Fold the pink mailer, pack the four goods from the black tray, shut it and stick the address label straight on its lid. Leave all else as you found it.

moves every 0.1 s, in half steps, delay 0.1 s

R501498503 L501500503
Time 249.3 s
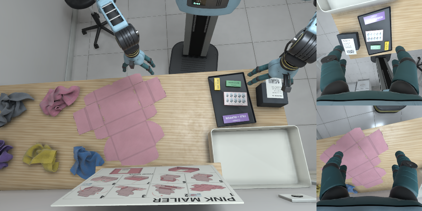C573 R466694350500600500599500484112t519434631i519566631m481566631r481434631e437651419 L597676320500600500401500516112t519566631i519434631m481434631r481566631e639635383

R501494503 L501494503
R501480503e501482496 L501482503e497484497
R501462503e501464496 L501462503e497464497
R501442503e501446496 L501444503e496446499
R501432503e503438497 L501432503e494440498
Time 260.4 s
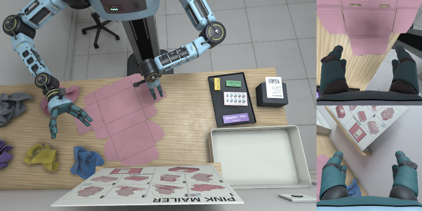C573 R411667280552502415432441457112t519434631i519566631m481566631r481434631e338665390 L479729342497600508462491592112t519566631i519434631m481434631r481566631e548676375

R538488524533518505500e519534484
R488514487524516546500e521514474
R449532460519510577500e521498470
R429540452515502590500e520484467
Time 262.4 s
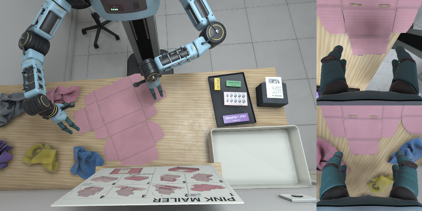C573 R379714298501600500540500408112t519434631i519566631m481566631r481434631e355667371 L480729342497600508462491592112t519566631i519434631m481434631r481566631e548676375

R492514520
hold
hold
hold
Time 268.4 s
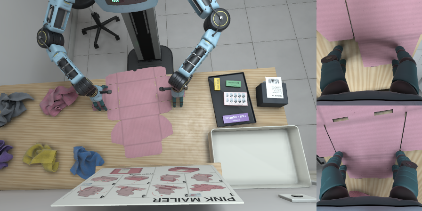C573 R404747333500600508502508400112t519434631i519566631m481566631r481434631e358685389 L511747335500600508498492600112t519566631i519434631m481433631r481566631e554677391

R497500523t500511500i500488500m500488500r500511500 L497478497t500489500i500512500r500489500
R496500526t500511499i500488500m500488500r500510499 L493470497499500502500t500489499i500511499m500510499r500490499
R497500525t500511500i500488500m500487500r500511500 L484466498498500506500t500489500i500511500m500511500r500489500
R498496516t500511500i500487500m500487500r500511500 L475466497499500508500t500489500i500512500m500511500r500489500
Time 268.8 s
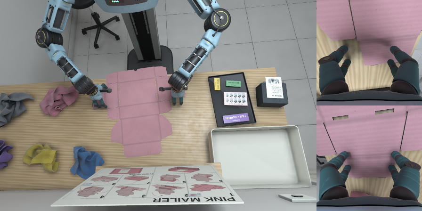C573 R404747335500600507502507400088t519450631i519554631m481554631r481448631e356686392 L510744334499600508498492600086t519550631i519448631m481448631r481552631e555676391

R500484506t500512500i500487500m500487500r500512500 L463470496499498513500t500488500i500512500m500512500r500488500
R504466501498500499500t500512500i500488500m500487500r500511500 L453476498498498514500t500488500i500512500m500511500r500489500
R511450509486500498500t500512500i500488500m500487500r500511500 L448482501497498518500t500488500i500512500m500511500r500489500
R523442524470498499500t500512500i500488500m500488500r500512500 L445488504497498518500t500488500i500512500m500512500r500488500
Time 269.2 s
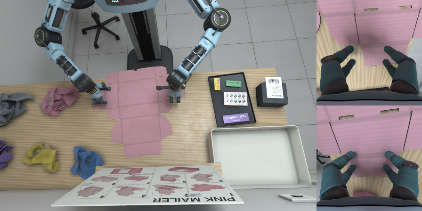C573 R404744336500600507502507400060t519464631i519540631m481539631r481461631e354684392 L504739333493599507498493600059t519536631i519461631m481461631r481539631e554676390

R534448544455498499500t500511500i500488500m500488500r500512500 L444490505496498520500t500489500i500512500m500512500r500488500
R544458557444498499500t500505500i500488500m500489500r500512500 L444492505497498518500t500495500i500511500m500512500r500488500
R548470567438498499500t500504500i500495500m500495500r500505500 L445492504497498518500t500496500i500505500m500506500r500494500
R553476571434498497500i500495500m500496500r500505500 L445492504496498520500t500499500i500501500r500498500
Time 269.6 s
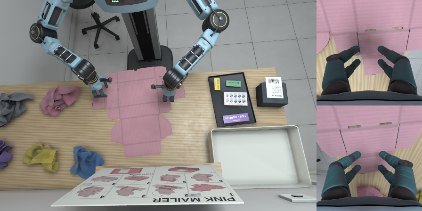C573 R409736342500598482503482402036t519475631i519527631m481526631r481474631e347684399 L495738333482598505497494600035t519525631i519474631m481473632r481526631e552678390

R554478574433496495500t500506499i500494499m500494499r500507498 L445492504496498520500t500494498i500506498m500507498r500494498
R556478574431496494500t500501500i500497500m500498500r500502500 L445492504496498520500t500499500i500501500m500502500r500498500
R557480577431496496500i500499500 L445494504497498518500t500496499i500507498m500507498r500493498
R559484578431498496500e518550535 L445494504497498518500t500502501i500499501m500499501r500501501e489508496
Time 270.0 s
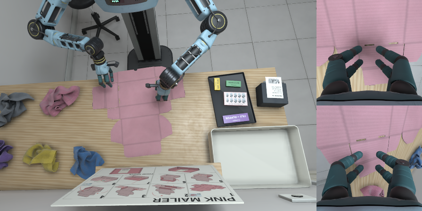C573 R418732353502584446504446416028t519478631i519522631m481522631r481478631e344687407 L485737334472596503497495600028t519522631i519477631m481478631r481522631e551680390

R558492580431498496500r500499500e530560533 L443496503497498518500m500499500r500501500e489508496
R557500583433498495500 L445498504496498520500i500498501
R556512587435500495500 L445502504496498520500
R556520591437500496500 L445504504496498520500
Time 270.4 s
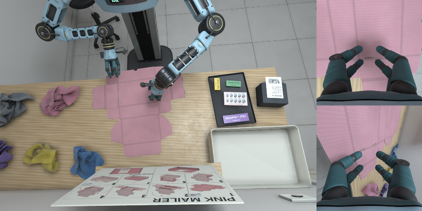C573 R427730365504558419503419442030t519477631i519523631m481523631r481477631e350698413 L476736334462593502496497600030t519523631i519477631m481477631r481523631e549681389

R557528594436500498500 L445508504495498517500
R557534594436498498500e574566536 L446510500495498517500
R557542590439498497500e579562540 L448514501495498517500
R551550581443498497500e577556550 L451514500497498518500
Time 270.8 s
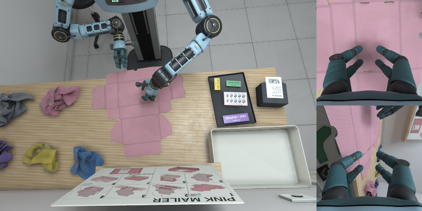C573 R436734379505527404501404473030t519477631i519523631m481523631r481477631e361709419 L467737334453588499496498600030t519523631i519477631m481477631r481523631e545685389

R543564558456498497500e569546547 L456514502498498516500
R530576533468498498500 L461512501497498514500
R518576509 L467510502497498512500
R507566494 L473508502
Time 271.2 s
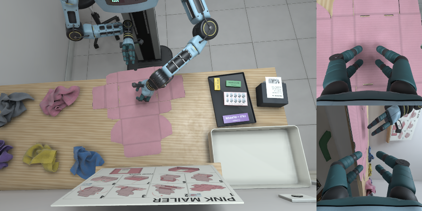C573 R443744387506502400500400498030t519477631i519523631m481523631r481477631e372716426 L459740334446584498495499600030t519523631i519477631m481477631r481523631e543688389

R501542492 L482506501498500506500
R500522496
hold
R501502503500500500500
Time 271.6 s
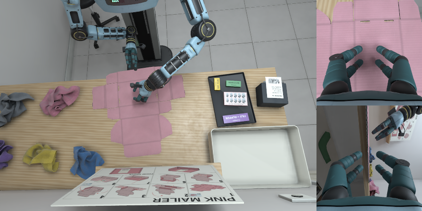C573 R444751386506500400500400500030t519477631i519523631m481523631r481477631e374716426 L457741334443582497495500600030t519523631i519477631m481477631r481523631e542689389

hold
hold
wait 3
R498500499
L497498501
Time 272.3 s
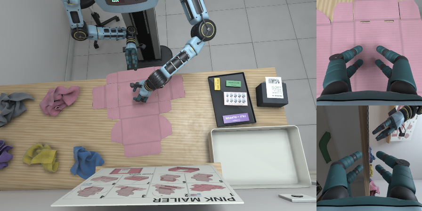C573 R444751386506500400500400500030t519477631i519523631m481523631r481477631e374717427 L456741334443582497495500600030t519523631i519477631m481477631r481523631e542689390

hold
hold
hold
R498500488500498500500t500505500i500495500m500495500r500505500 L500506500500498500500
R497500475 L501514498500496500500
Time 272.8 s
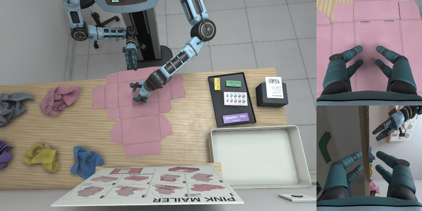C573 R444751386506500400500400500030t519477631i519523631m481523631r481477631e374716426 L456741334443582497495500600030t519523631i519477631m481477631r481523631e541689389

R493500463500496500500t500505500 L500522494
R492500460500494500500t500501500i500499500m500499500r500501500 L500522494500494500500
R492498460t500507498i500491497m500491497r500510497 L499522493
R493494463500494500500t500502500i500498500m500498500r500503500 L500520494500494500500
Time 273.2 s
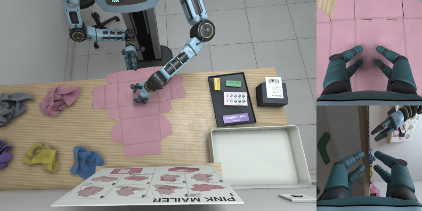C573 R443751381508500400500400500020t519482631i519519631m481518631r481481631e372716424 L456743333443582496493500600030t519523631i519477631m481477631r481523631e540690390

R495474474504496501500t500506498i500491497m500491497r500509497
R496452483513498501500t500499501i500502501m500502501r500498501e467480480
R498436484535500503500i500502501m500502501e456474480
R500430474556502505500t500497501r500497502 L500512500m500498501r500499501
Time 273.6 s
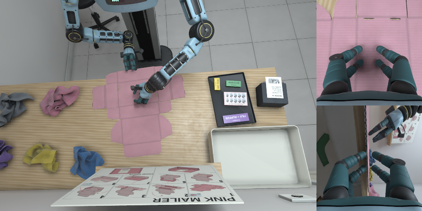C573 R442748376510503401500400497010t519486630i519513629m481512629r481487630e369713421 L456745332443582494490500600030t519523631i519477631m481478630r481524630e540690390

R505432461572500508500r500499501
R507438451579500508500 Lr500500502
R510448444581498507500t500503500e496480451
R511458440583498508500t500503499i500499500m500499500r500504499 Lr500503502
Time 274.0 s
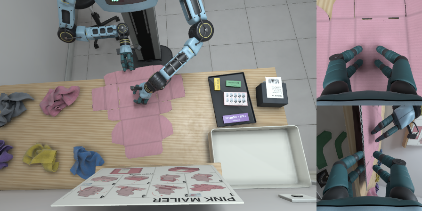C573 R442738370508543410504410457019t519481632i519516631m481516631r481481632e362708416 L456745332443582494490500599030t519523631i519477631m481476631r481520630e539690389

R511468435583498508500t500506498i500494498m500494498r500509497 Lr500504502
R512478434585498508500t500509496i500489496m500489496r500513495 L501512503r500505502
R511490431585498508500t500508497 Lr500505502
R511498431585500508500i500494498m500494498r500508497 Lm500501501r500506502
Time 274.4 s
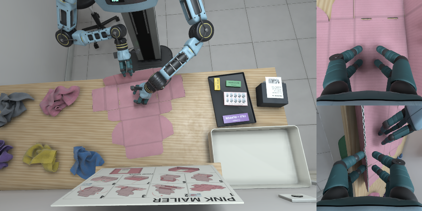C573 R443734361505579439508439421008t518486630i519510629m481510629r481487630e368707405 L456745331443582494490500599030t519523631i519477631m481476631r481520631e540690389

R508506437581500507500t500502500i500499500m500499500r500503499
R509512445573500506500t500499501i500502501m500501501r500500501e568478437 Lr500507502
R506512464551500503500t500498502i500503502m500502501r500497502 Lr500507502
R504510480528500500500t500497502i500503501m500502501r500496502 Lr500507502
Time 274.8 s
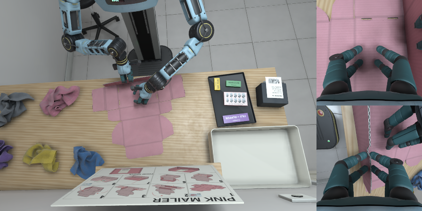C573 R444736352501598479510479403004t518488629i519508628m481509629r481490629e379704395 L456745331443582494490500599030t519523631i519477631m481477631r481521631e540690389

Ri500504502m500502501 Lr500508502
Ri500504501m500503501
Rt500499500m500503501
Rm500503501r500499501 Lr500509502
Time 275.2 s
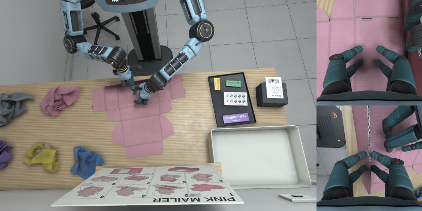C573 R445736351502599486510486401010t518486631i519512630m481511630r481487630e380703394 L456745331443582494490501599030t519523631i519477631m481477631r481521631e540690390

R499502504t500504498i500495498m500496498r500505498 Lt500495500i500505500m500505500r500497501
R497502512m500495498 Lr500496500
R494502521502498501500i500494498m500494498r500506498 Lt500495500i500505500
R493502529502496501500 Lt500495500i500505500m500506500r500495500
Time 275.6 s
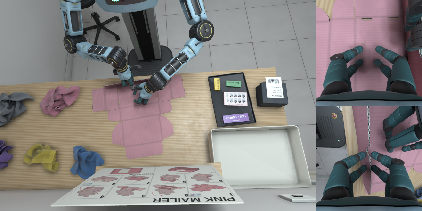C573 R444736352502599486510486401006t518487630i519509629m481509629r481488629e379704395 L456744331443582494490501599022t519519631i519481631m481477632r481520631e540690390

R492502531t500502500 Lt500496500i500504500r500495500
R492502531502496501500t500503500i500497499m500497499r500504499 Lm500502499
R492502525i500496499m500496499r500505499 Lt500497499i500505498m500508498r500494498
R494502515t500504499i500495498m500494497r500507498 Lt500492497i500512495m500517495r500485495
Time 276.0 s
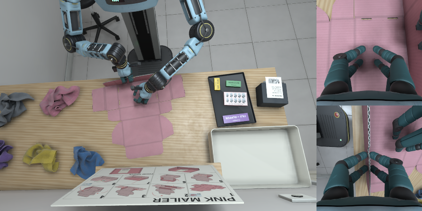C573 R444736357502599487513487402001t518489629i519507628m481507628r481490629e377705397 L456744331443582494490500599014t519515631i519485631m481476632r481520632e540690390

R495506507502500501500t500505498i500493497m500493497r500509497 Lt500487494i500519491m500524491r500478491
R497510501t500506498i500492497m500492497r500510497 Lt500488495i500518492m500524491r500478491
R497512501i500491496m500491496r500511496 L504498506t500506503i500492504m500500502r500505503
Rt500506498i500490496m500490496r500512496 L512476507500502500500t500507503m500492505
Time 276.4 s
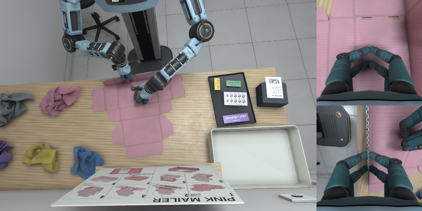C573 R443736358502599488514488402000t518491629i519505628m481505628r481491629e377705397 L456745331443582494490500599000t519507628i519496627m481492627r481504626e540690390

Rt500507498i500489495m500489495r500513495 L532456513488510502500i500490504m500491506
Rt500508497i500488494m500488494r500514494 L557444519472526506500m500495503
Ri500487493m500487493r500515493 L578448527456540508500m500499500
Rt500509496i500486492m500486492r500516492 L588462533444550510500
